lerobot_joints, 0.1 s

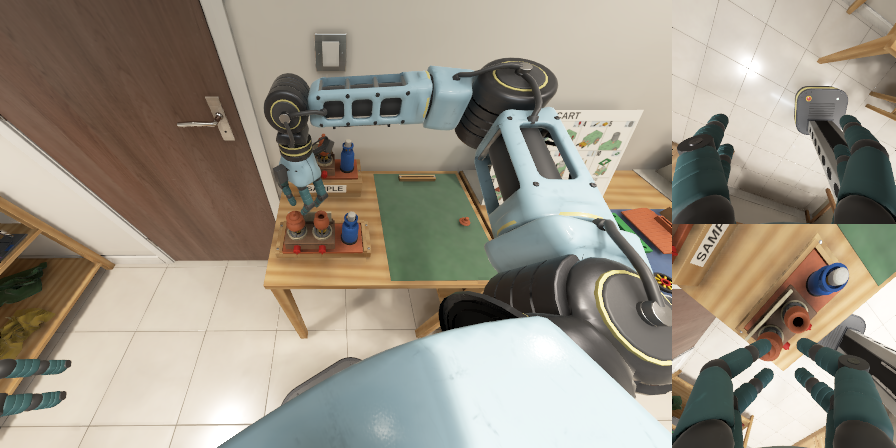R joints 105 40 -101 102 -80 86 43, 470 -138 208, 1 0 -100, -96 -30 -1, 25, tips 18 -21 131, 19 21 131, -19 20 131, -19 -20 131. L joints 145 99 -121 139 -76 111 -45, 292 331 258, 0 0 -100, 0 -100 0, 112, tips 19 66 131, 19 -66 131, -19 -66 131, -19 66 131. Torso joints 702. Base. Head -28 53. Camera 119 -33 593, 53 -29 -80, -47 -88 0
{"right_j1.pos": 104.8, "right_j2.pos": 39.9, "right_j3.pos": -100.7, "right_j4.pos": 101.8, "right_j5.pos": -79.6, "right_j6.pos": 86.3, "right_j7.pos": 43.3, "right_grip.pos": 23, "right_thumb_x.pos": 18.2, "right_thumb_y.pos": -20.7, "right_thumb_z.pos": 131.0, "right_index_x.pos": 18.6, "right_index_y.pos": 21.0, "right_index_z.pos": 131.3, "right_middle_x.pos": -18.6, "right_middle_y.pos": 19.7, "right_middle_z.pos": 131.1, "right_ring_x.pos": -18.6, "right_ring_y.pos": -19.7, "right_ring_z.pos": 130.7, "left_j1.pos": 145.4, "left_j2.pos": 99.0, "left_j3.pos": -121.4, "left_j4.pos": 139.5, "left_j5.pos": -76.4, "left_j6.pos": 110.9, "left_j7.pos": -44.7, "left_grip.pos": 100, "left_thumb_x.pos": 18.6, "left_thumb_y.pos": 66.1, "left_thumb_z.pos": 131.0, "left_index_x.pos": 18.6, "left_index_y.pos": -66.1, "left_index_z.pos": 131.0, "left_middle_x.pos": -18.6, "left_middle_y.pos": -66.1, "left_middle_z.pos": 131.0, "left_ring_x.pos": -18.6, "left_ring_y.pos": 66.1, "left_ring_z.pos": 131.0, "t1.pos": 702.4, "forward.pos": 0.0, "left.pos": 0.0, "turn_left.pos": 0.0, "pan.pos": -28.1, "tilt.pos": 52.6}

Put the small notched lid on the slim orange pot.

{"right_j1.pos": 106.6, "right_j2.pos": 53.0, "right_j3.pos": -103.2, "right_j4.pos": 110.0, "right_j5.pos": -80.7, "right_j6.pos": 86.9, "right_j7.pos": 38.4, "right_grip.pos": 23, "right_thumb_x.pos": 18.2, "right_thumb_y.pos": -21.5, "right_thumb_z.pos": 131.0, "right_index_x.pos": 18.6, "right_index_y.pos": 21.8, "right_index_z.pos": 131.3, "right_middle_x.pos": -18.6, "right_middle_y.pos": 20.5, "right_middle_z.pos": 131.2, "right_ring_x.pos": -18.6, "right_ring_y.pos": -19.9, "right_ring_z.pos": 130.7, "left_j1.pos": 145.3, "left_j2.pos": 99.1, "left_j3.pos": -121.4, "left_j4.pos": 139.5, "left_j5.pos": -76.6, "left_j6.pos": 110.9, "left_j7.pos": -44.8, "left_grip.pos": 100, "left_thumb_x.pos": 18.6, "left_thumb_y.pos": 66.1, "left_thumb_z.pos": 131.0, "left_index_x.pos": 18.6, "left_index_y.pos": -66.1, "left_index_z.pos": 131.0, "left_middle_x.pos": -18.6, "left_middle_y.pos": -66.1, "left_middle_z.pos": 131.0, "left_ring_x.pos": -18.6, "left_ring_y.pos": 66.1, "left_ring_z.pos": 131.0, "t1.pos": 702.9, "forward.pos": 0.2, "left.pos": -0.1, "turn_left.pos": 0.0, "pan.pos": -28.1, "tilt.pos": 52.6}
